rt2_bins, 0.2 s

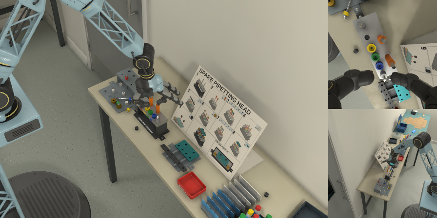R 624 -245 158, 12 -4 -99, 91 -40 12, 28, tips 0 -27 158, 30 115 164, 0 25 160, -30 115 165. Base. Camera -86 -1351 1509, 39 57 -72, 82 -57 0

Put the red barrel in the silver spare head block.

0 138 161 134 129 131 130 208 128 128 128 128 132 125 128 128 128 128 131 126 128 128 128
